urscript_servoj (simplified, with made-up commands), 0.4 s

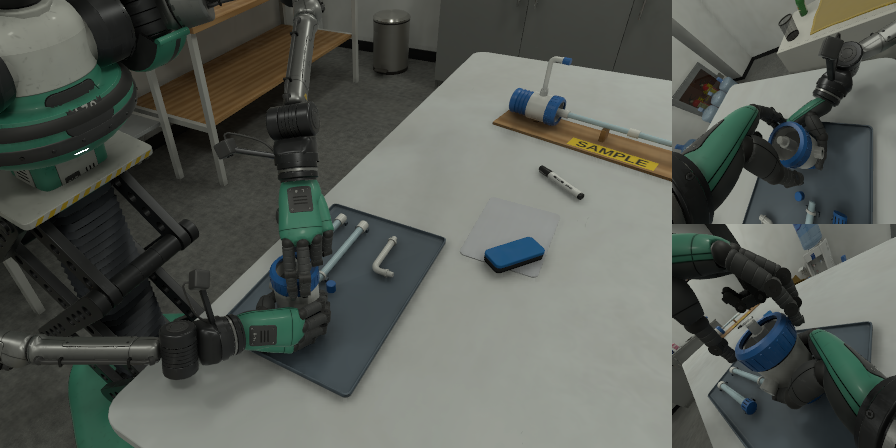R joints 22 25 -35 89 96 -33 4, 492 33 51, -18 93 -33, 98 20 1, 43, tips 14 17 123, 21 76 124, 5 75 124, -13 80 121, -27 83 109. L joints 114 35 -123 106 84 -29 25, 496 17 129, -4 -3 -100, -64 77 0, 83, tips 15 2 124, 24 -97 125, 6 -95 125, -10 -40 66, -22 -39 59. Torso joints 229. Base. Camera 858 -426 667, -42 66 -63, 86 51 -4
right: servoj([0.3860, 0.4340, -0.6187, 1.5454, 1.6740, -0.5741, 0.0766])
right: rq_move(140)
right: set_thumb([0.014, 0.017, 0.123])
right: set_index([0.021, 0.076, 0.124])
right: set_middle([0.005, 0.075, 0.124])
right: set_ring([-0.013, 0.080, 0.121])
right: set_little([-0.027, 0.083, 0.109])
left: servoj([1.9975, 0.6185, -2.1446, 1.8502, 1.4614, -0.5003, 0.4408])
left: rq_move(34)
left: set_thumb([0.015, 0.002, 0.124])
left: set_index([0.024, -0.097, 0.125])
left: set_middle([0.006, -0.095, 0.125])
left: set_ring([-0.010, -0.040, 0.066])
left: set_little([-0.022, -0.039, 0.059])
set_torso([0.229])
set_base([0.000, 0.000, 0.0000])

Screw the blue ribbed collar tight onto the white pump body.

right: servoj([0.3852, 0.4343, -0.6181, 1.5448, 1.6751, -0.5739, 0.0740])
right: rq_move(179)
right: set_thumb([0.017, 0.063, 0.107])
right: set_index([0.021, 0.050, 0.118])
right: set_middle([0.005, 0.059, 0.118])
right: set_ring([-0.012, 0.070, 0.120])
right: set_little([-0.027, 0.080, 0.109])
left: servoj([1.7873, 0.5811, -1.8875, 1.9573, 0.8890, -1.1056, 1.4652])
left: rq_move(37)
left: set_thumb([0.015, 0.003, 0.125])
left: set_index([0.024, -0.096, 0.125])
left: set_middle([0.006, -0.096, 0.125])
left: set_ring([-0.010, -0.040, 0.065])
left: set_little([-0.022, -0.040, 0.059])
set_base([0.000, 0.000, -0.0004])
